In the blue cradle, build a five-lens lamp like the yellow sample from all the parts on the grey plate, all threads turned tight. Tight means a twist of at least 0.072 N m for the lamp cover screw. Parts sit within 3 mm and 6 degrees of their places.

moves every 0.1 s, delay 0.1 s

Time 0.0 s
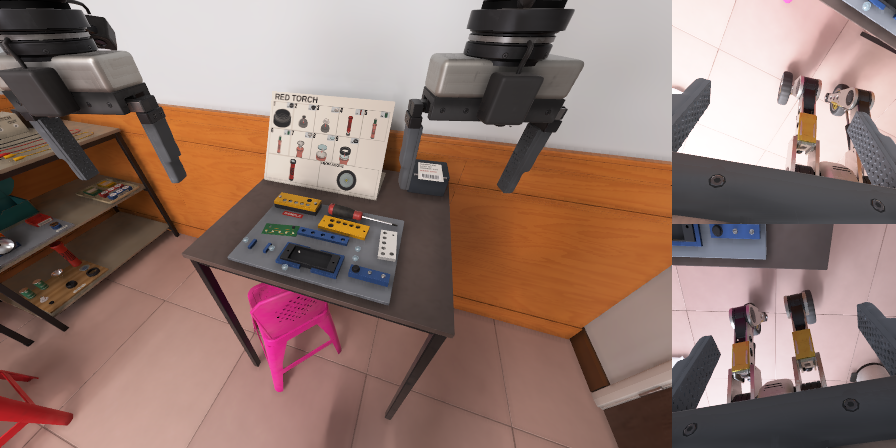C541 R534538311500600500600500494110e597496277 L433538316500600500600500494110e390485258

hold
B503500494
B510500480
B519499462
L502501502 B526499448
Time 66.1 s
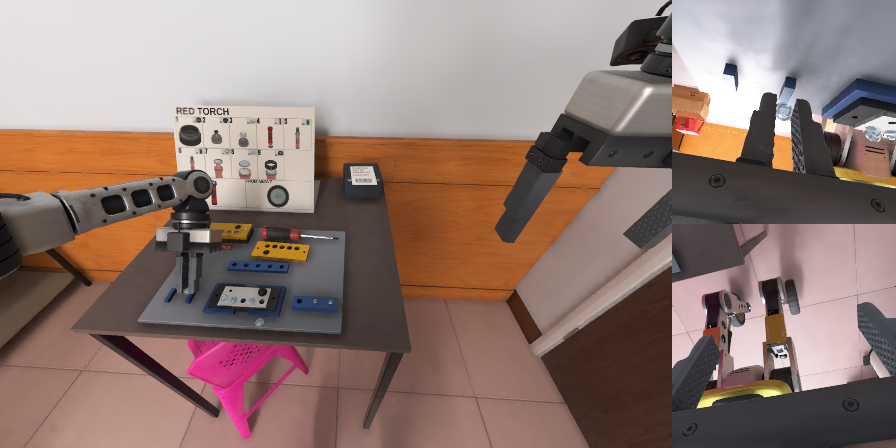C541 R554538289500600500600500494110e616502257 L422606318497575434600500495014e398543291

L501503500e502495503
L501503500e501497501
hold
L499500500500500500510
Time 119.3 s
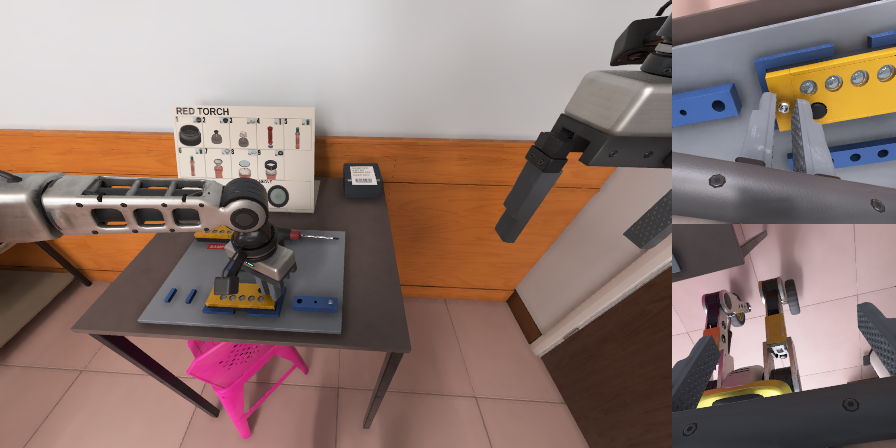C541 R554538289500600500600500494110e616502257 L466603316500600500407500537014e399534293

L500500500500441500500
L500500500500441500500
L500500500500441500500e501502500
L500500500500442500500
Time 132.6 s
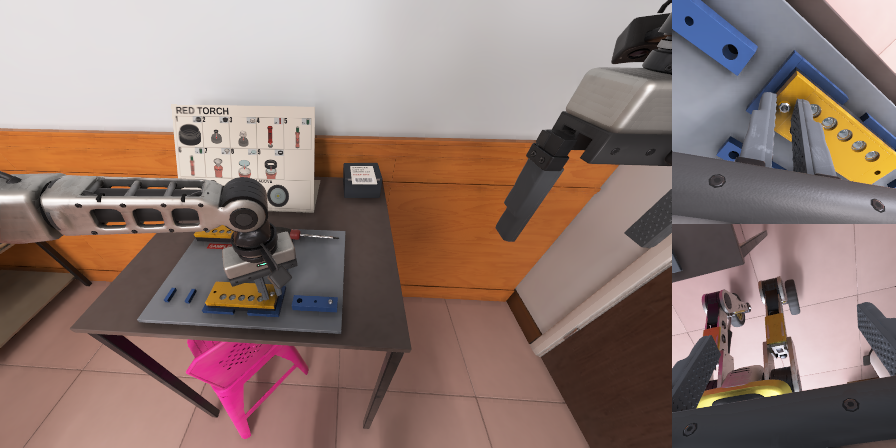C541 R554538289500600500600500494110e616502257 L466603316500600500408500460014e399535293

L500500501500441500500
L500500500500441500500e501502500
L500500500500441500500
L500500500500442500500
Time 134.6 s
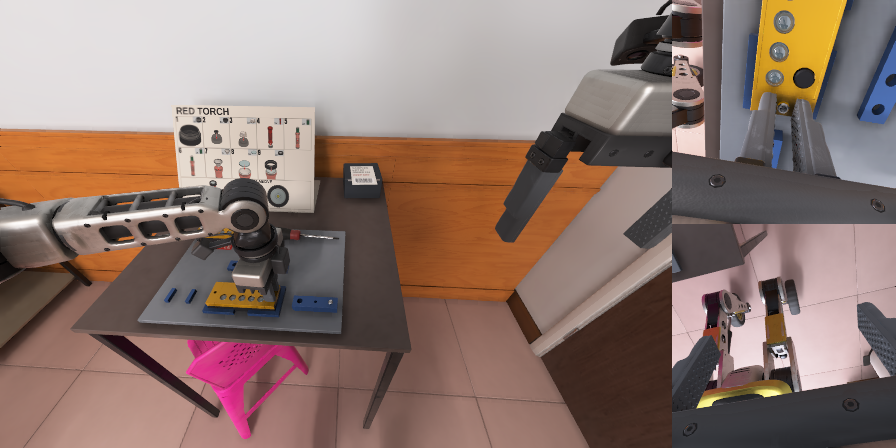C541 R554538289500600500600500494110e616502257 L466604316500600500510500599014e399544291

L500500500
L500500501500500500486
hold
L500500500
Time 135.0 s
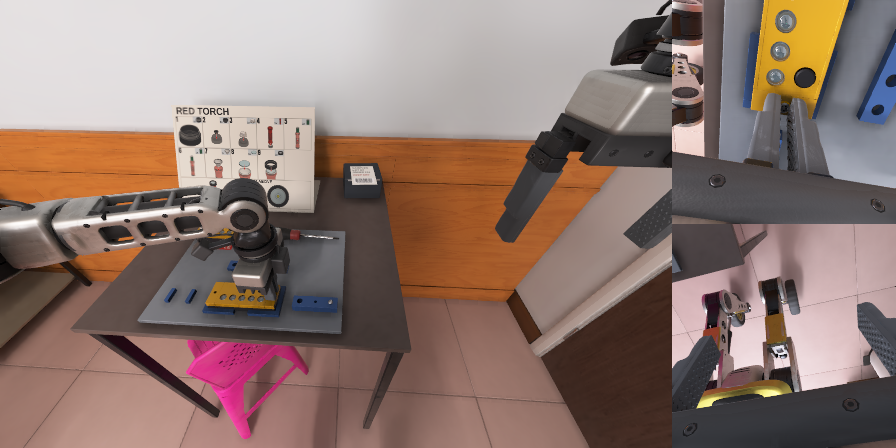C541 R554538289500600500600500494110e616502257 L466604316500600500509500600008e399545291

hold
L500500500500503500500
L500500500500516500500e500495501
L500500500500532500500
L500500500500546500500
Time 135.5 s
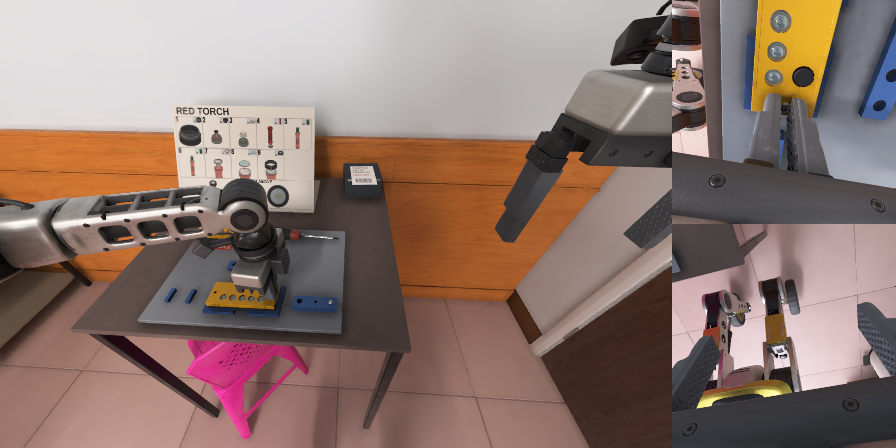C541 R554538289500600500600500494110e616502257 L466604316500600500520500598007e399544291

L500500500500554500500
L500500500500558500500e501494502
L500500500500559500500
L500500500500559500500
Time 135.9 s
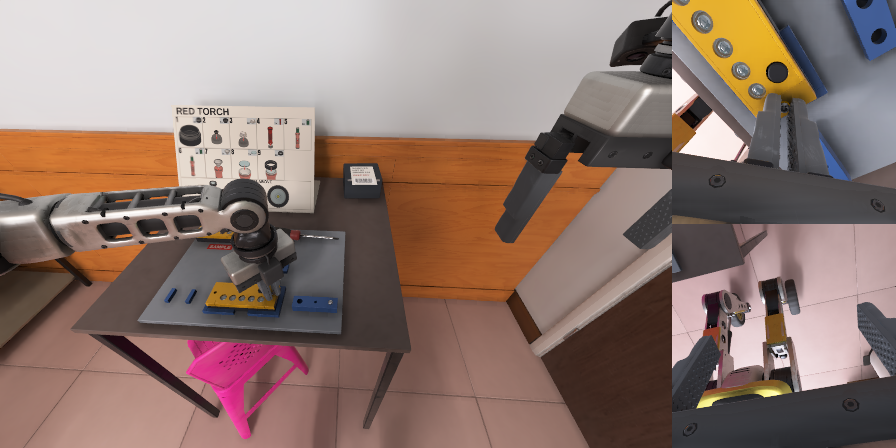C541 R554538289500600500600500494110e616502257 L466604316500600500583500556007e399542292

L500500500500559500500
L500500500500559500500e502494502
L500500500500559500500
L500500500500559500500
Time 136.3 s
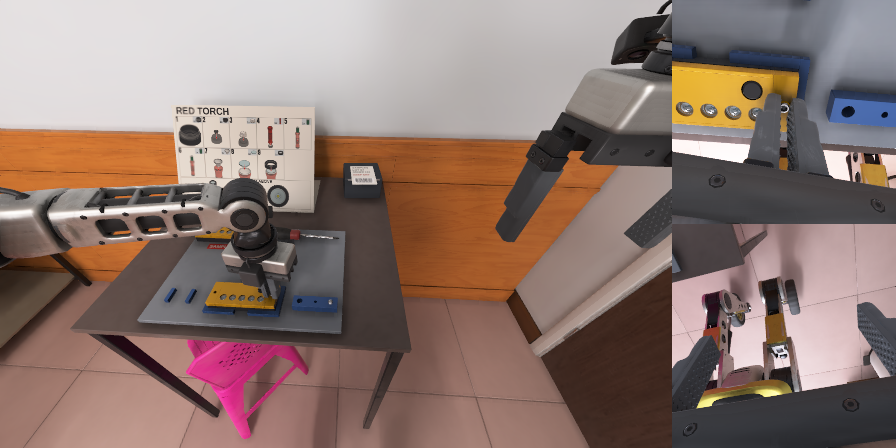C541 R554538289500600500600500494110e616502257 L466604316500600500595500470007e399540292

L500500500500559500500
L500500500500559500500e500494501
L500500500500559500500
L500500500500559500500
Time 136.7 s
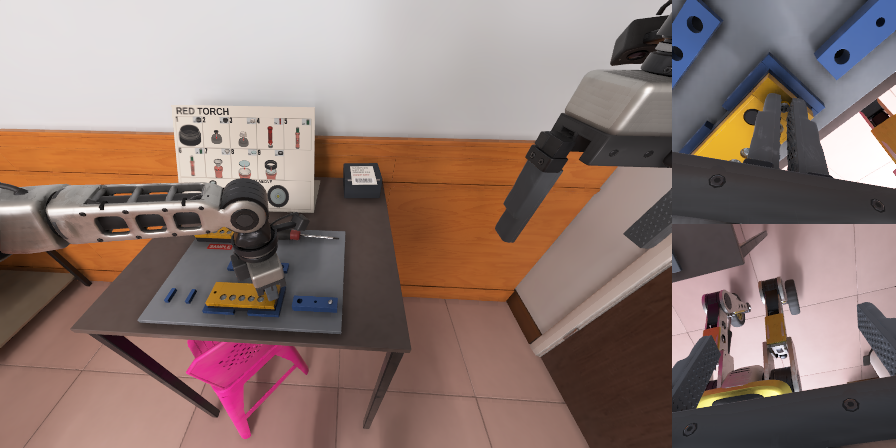C541 R554538289500600500600500494110e616502257 L466604316500600500546500411007e399538292

L500500500500559500500
L500500500500559500500e500494501
L500500500500559500500
L500500500500559500500
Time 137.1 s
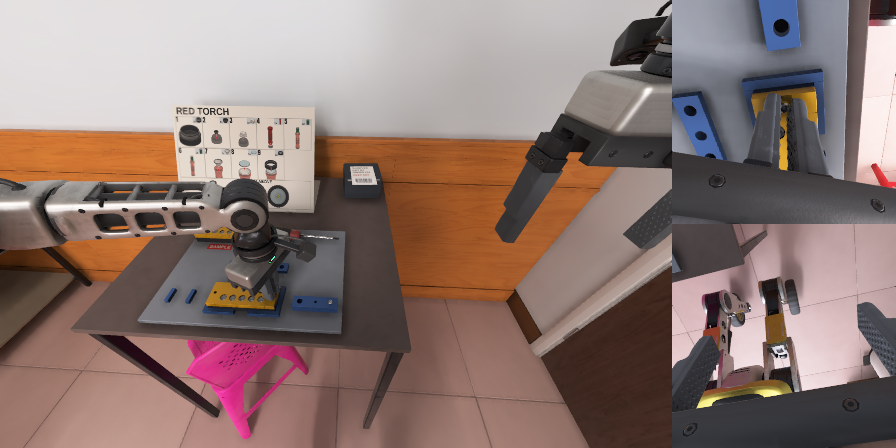C541 R554538289500600500600500494110e616503257 L466604316500600500459500409007e399536293

L500500500500559500500
L500500500500559500500e501495501
L500500500500559500500
L500500500500559500500
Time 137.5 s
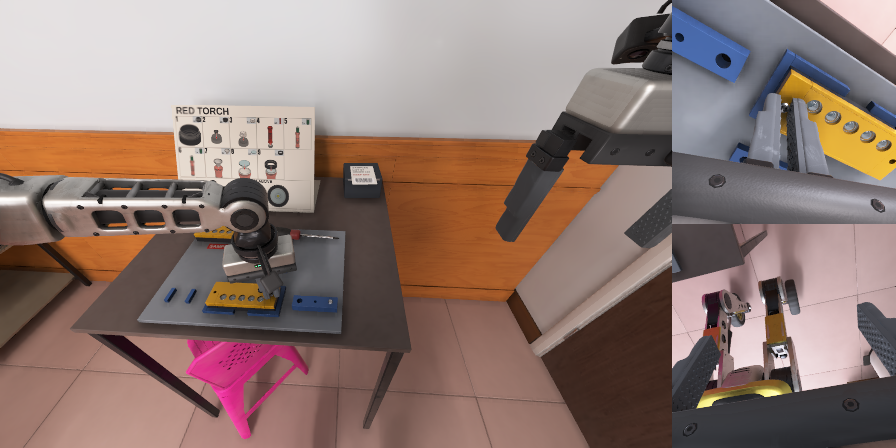C541 R554538289500600500600500494110e616502257 L466604316500600500401500486007e399535293

L500500500500557500500
L500500500500551500500e501495501
L500500500500543500510
L500500500500525500507
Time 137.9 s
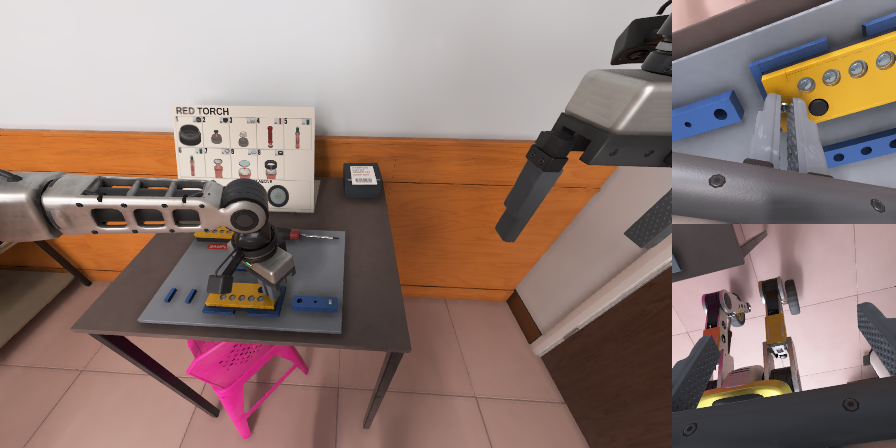C541 R554538289500600500600500494110e616502257 L466604316500600500424500565007e400533293

L500500500500508500500
hold
L500500500500497500500
L500500500500484500500
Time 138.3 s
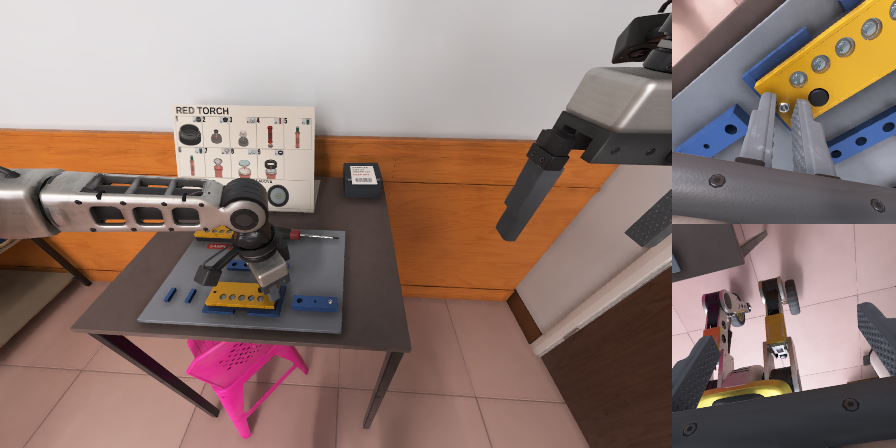C541 R554538289500600500600500494110e616502257 L467603316500600500440500580014e400533293

L500500500500468500500
L500500500500454500500
L500500500500445500500e498501499
L500500500500442500500
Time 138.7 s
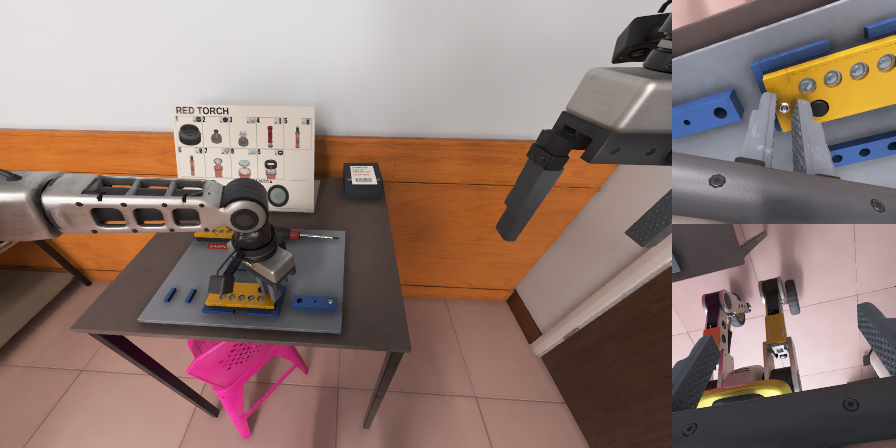C541 R554538289500600500600500494110e616502257 L467603316500600500412500547014e400534293

L500500500500441500500
L500501500500441500500e498502499
L500500500500441500500
L500499500500441500500
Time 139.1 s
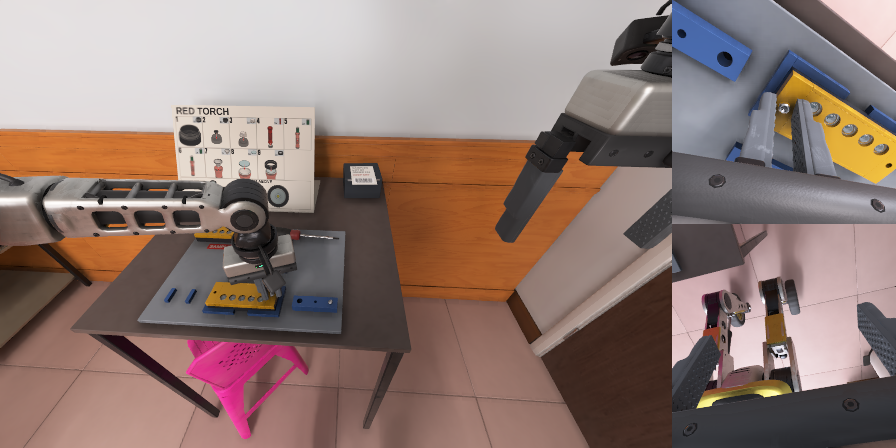C541 R554538289500600500600500494110e616502257 L466604316500600500408500461014e399535293

L500500500500441500500
L500501500500441500500e501503500
L500500500500441500500
L500500500500441500500
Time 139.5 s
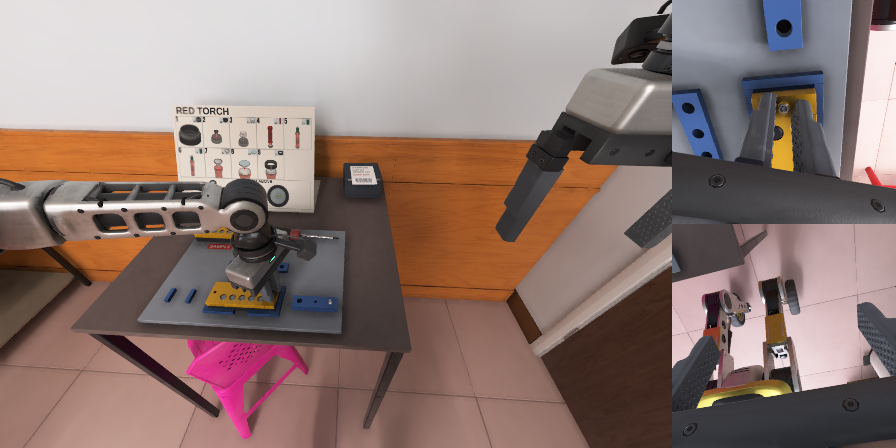C541 R554538289500600500600500494110e616502257 L466604316500600500474500404014e399537293

L500500500500441500500e501503500
L500500500500441500500
L500500500500442500500
L500500500500442500500e499504499
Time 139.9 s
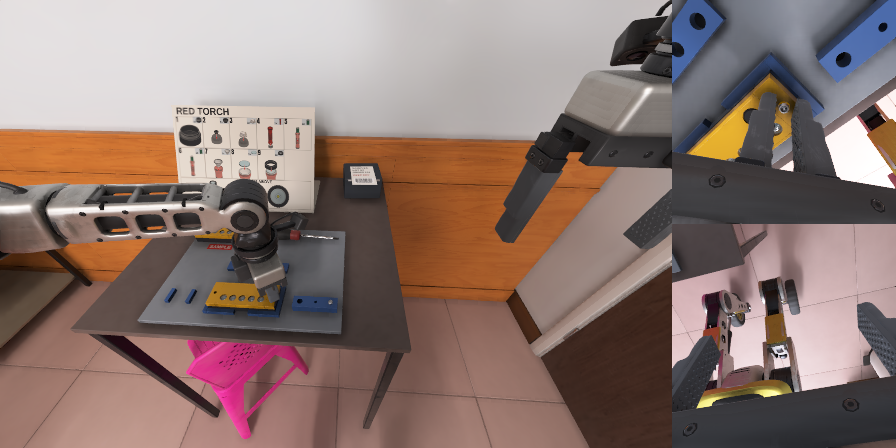C541 R554538289500600500600500494110e616502257 L467604316500600500559500419014e399539292

L500500500500441500500
L500500500500441500500
L500500500500441500500e499503499
L500500500500441500500
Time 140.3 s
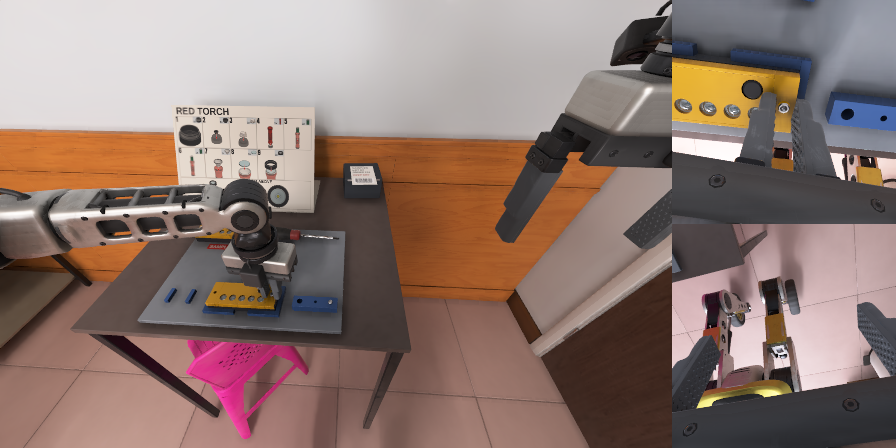C541 R554538289500600500600500494110e616502257 L466604316500600500600500495014e399541292

L500500500500441500500
L500500500500441500500e499503499
L500500500500442500500
L500500500500448500500
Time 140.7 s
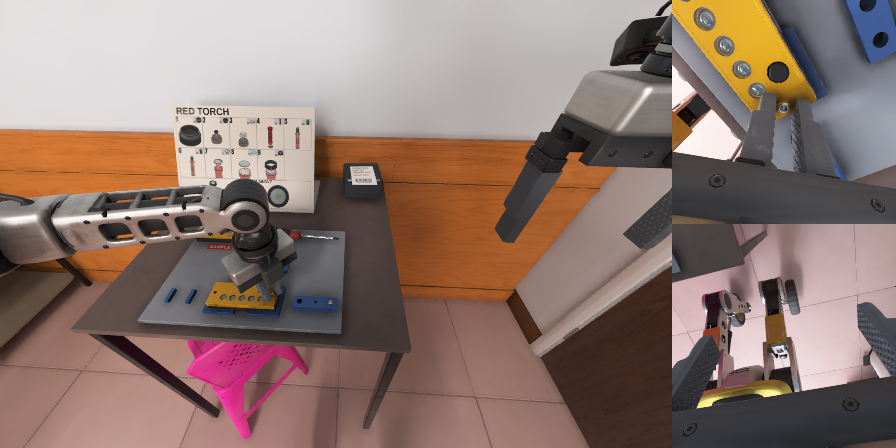C541 R554538289500600500600500494110e616502257 L466604316500600500566500575014e399543292

L500500500500458500500
L500500500500475500500
hold
hold
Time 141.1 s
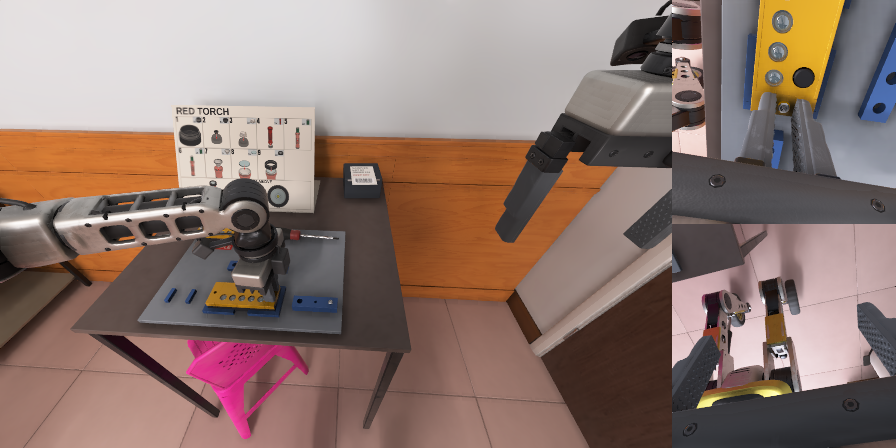C541 R554538289500600500600500494110e616502257 L466604316500600500510500600014e399545291

hold
L500500500500500500486
hold
hold
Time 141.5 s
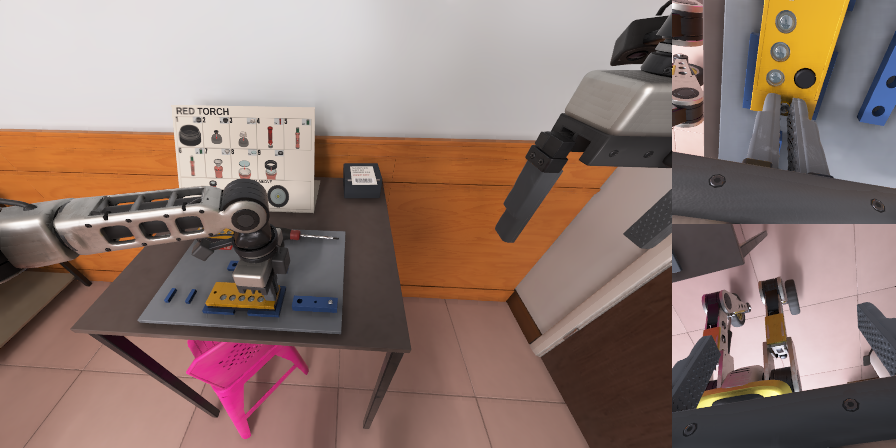C541 R554538289500600500600500494110e616502257 L466604316500600500509500600008e399545291

hold
L500500500500509500500
L500500500500525500500e499494501
L500500500500540500500
L500500500500551500500
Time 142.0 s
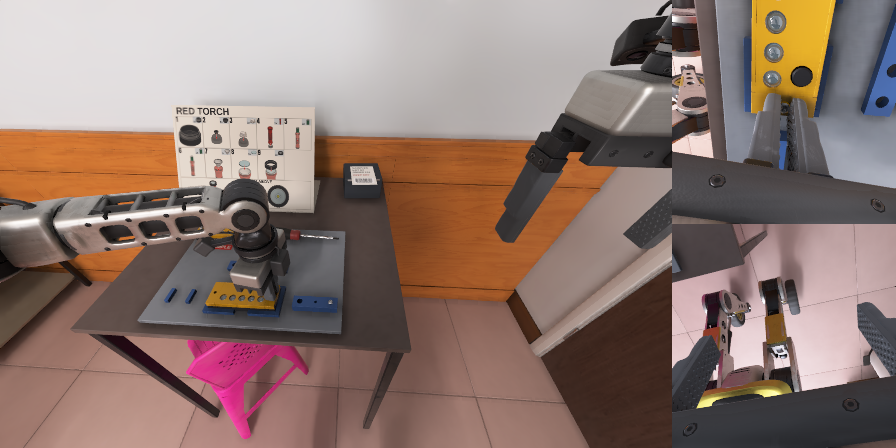C541 R554538289500600500600500494110e616502257 L466604316500600500519500598008e399544291

L500500500500556499500
L500500500500558499500e500494501
L500500500500559500500
L500500500500559500500
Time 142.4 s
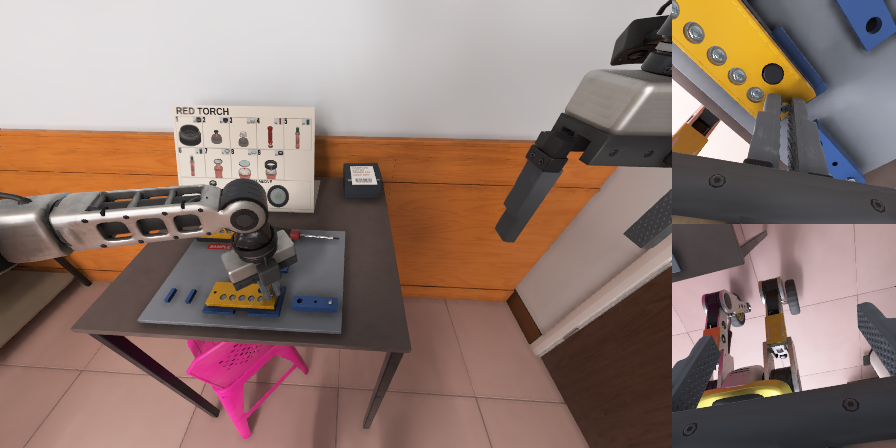C541 R554538289500600500600500494110e616502257 L466604316500600500589500547008e399541292

L500500500500559500500
L500500500500559500500e500494501
L500500500500559500500
L500500500500559500500
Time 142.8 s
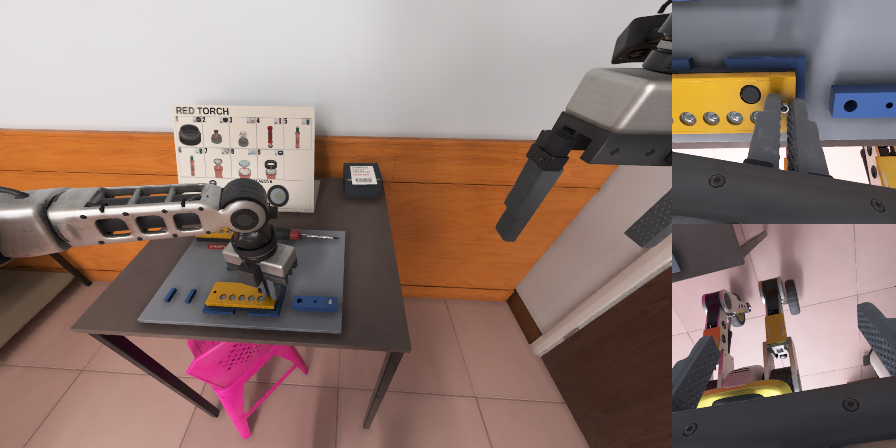C541 R554538289500600500600500494110e616502257 L466604316500600500595500470008e399540292

L500500500500559500500
L500500500500559500500e500495501
L500500500500559500500
L500500500500559500500
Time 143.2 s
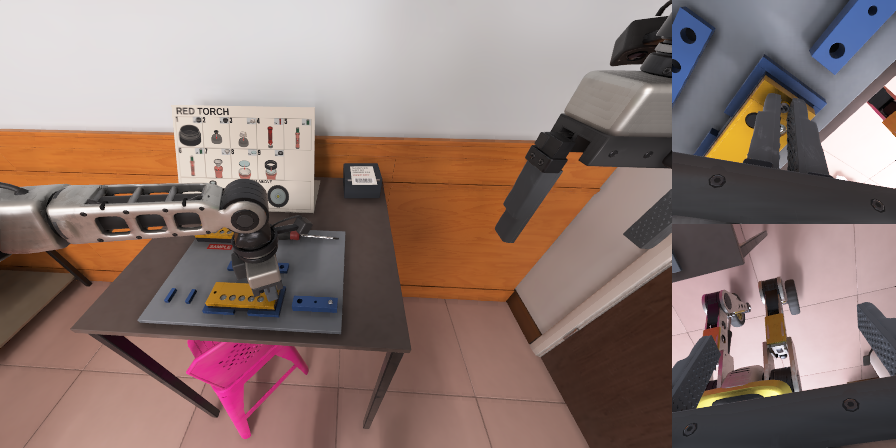C541 R554538289500600500600500494110e616502257 L466604316500600500525500403008e399538293

L500500500500559500500e500493501
L500500500500559500500
L500500500500559499500
L500500500500559499500
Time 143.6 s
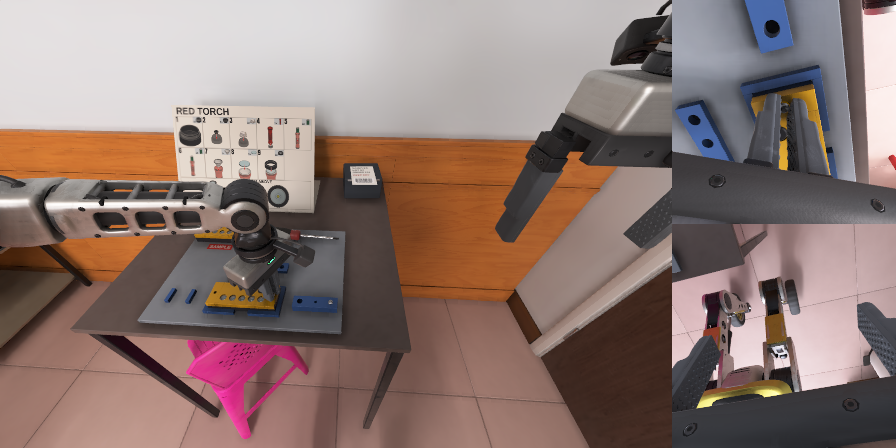C541 R554538289500600500600500494110e616502257 L466604316500600500440500420008e399536293

L500500500500559500500
L500500500501559500500e503494502
L500500501501559500500
L500500500500559500500
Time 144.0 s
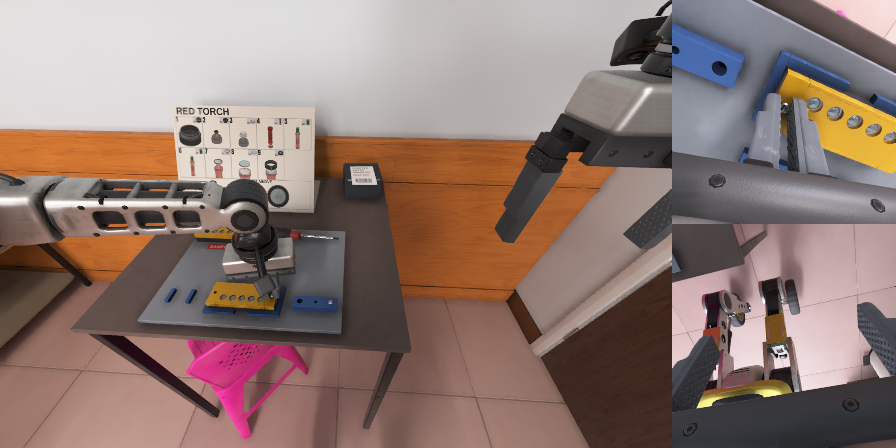C541 R554538289500600500600500494110e616502257 L466604316500600500401500485008e399535293

L500500500500555500500
L500500500500549500500
L500500500500535500510
L500500500500516500507
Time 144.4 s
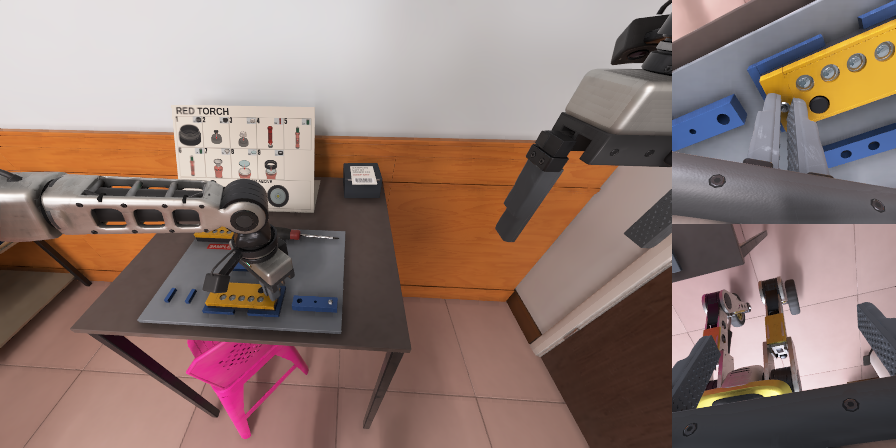C541 R554538289500600500600500494110e616502257 L467604316500600500430500571008e400534293

hold
hold
hold
hold
L500495500
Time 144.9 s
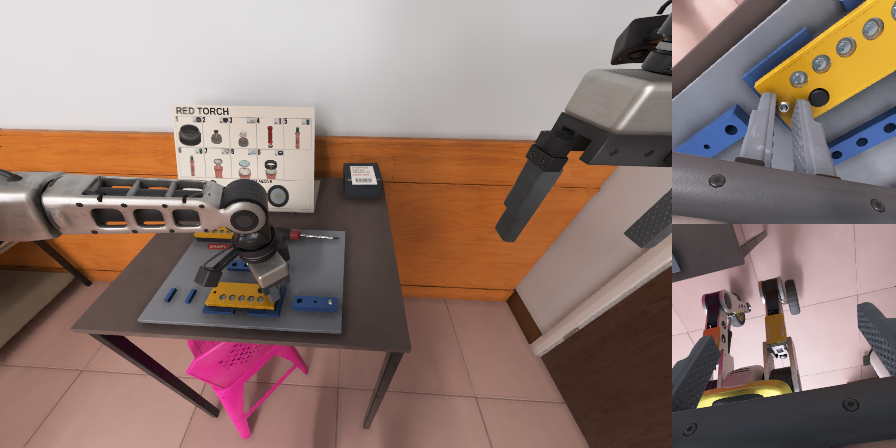C541 R554538289500600500600500494110e616502257 L467604316500600500440500580015e400534293

L500490500500499500504e499491500
L502490500500494500500
L505493500500486500500
L510496499500472500500
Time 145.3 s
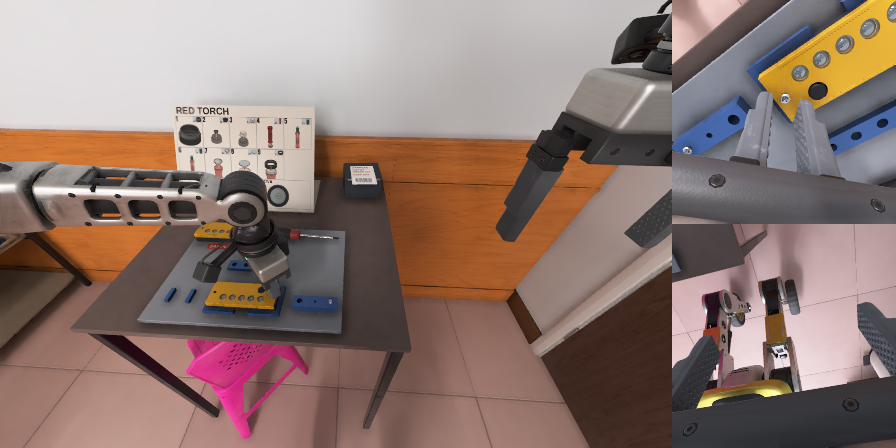C541 R554538289500600500600500494110e616502257 L467600316500600500435500576019e400531293

L515499499500460500500
L518501498500452500500
L519500498500447500500e517501510
L520500498500445500500
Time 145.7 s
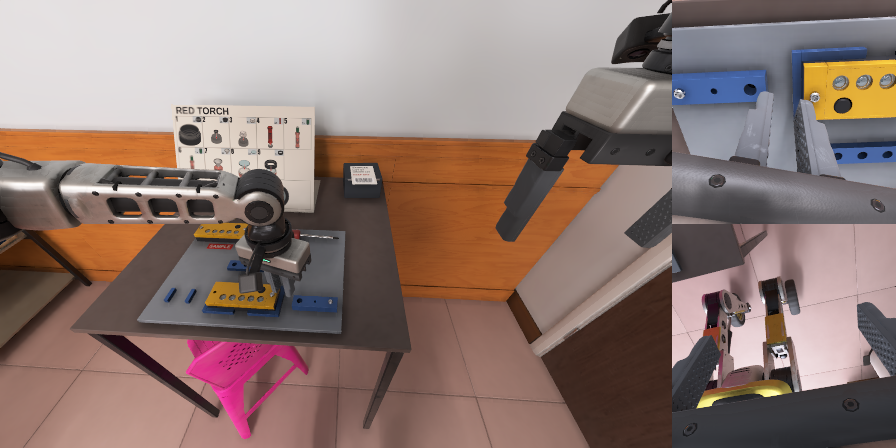C541 R554538289500600500600500494110e616502257 L474600315500600500403500523019e404532296

L520500498500445500500
L520500498500445500500
L520500498500445500500
L519500498500445500500e517502507
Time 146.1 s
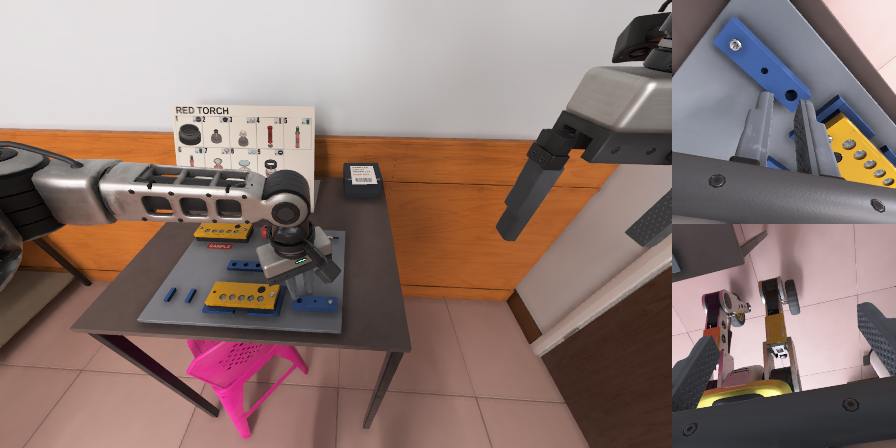C541 R554538289500600500600500494110e616502257 L483599314500600500418500443019e412534300

L519500498500445499500e516502506
L519502498500446500500e517503506
L518504498500449500500
L515506499500457500500
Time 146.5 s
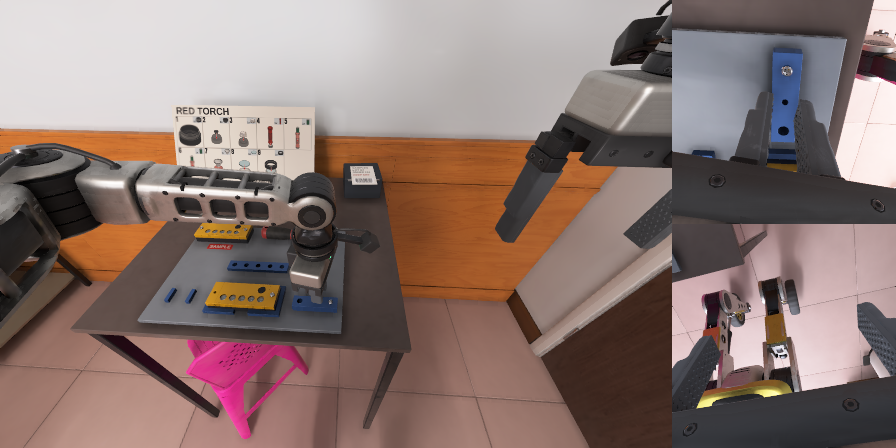C541 R554538289500600500600500494110e616502257 L491600313500600500486500401019e420536303

L511508499500468500500
L507507499500482500500
L503503500500493500500
hold
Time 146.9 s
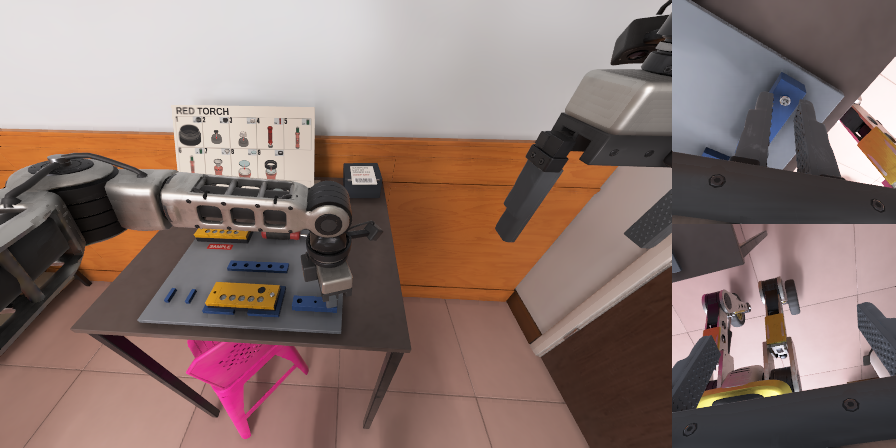C541 R554538289500600500600500494110e616502257 L496603313500600500526500403019e425539305

hold
L500503499
L500506499
L500506500
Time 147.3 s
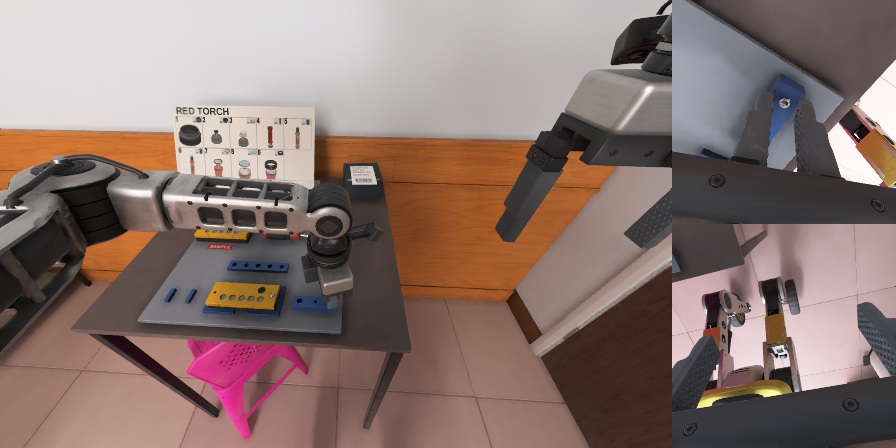C541 R554538289500600500600500494110e616502257 L496604313500600500527500404019e425539305

L500505500
L500503500
hold
hold
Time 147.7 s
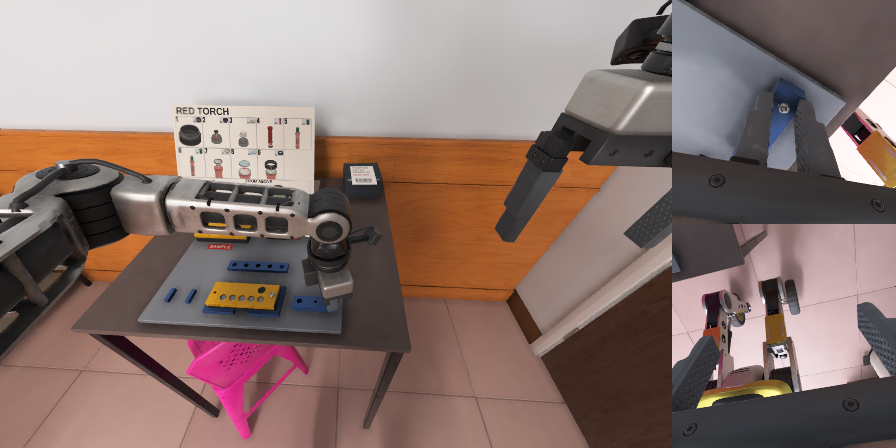C541 R554538289500600500600500494110e616502257 L496606313500600500527500404019e425540305

L500500500500500500481
hold
hold
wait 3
L500495500
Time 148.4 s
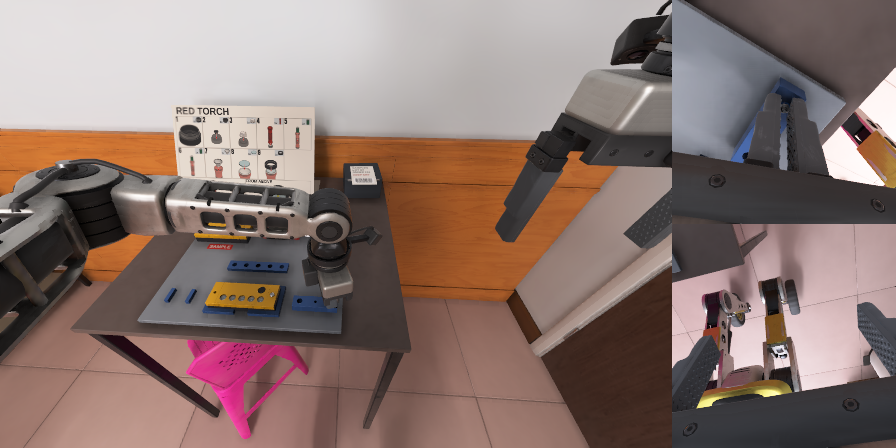C541 R554538289500600500600500494110e616502257 L496606313500600500527500404007e425540305

L500488500
L500480500
L499477500500499500500
L495482500500493500500
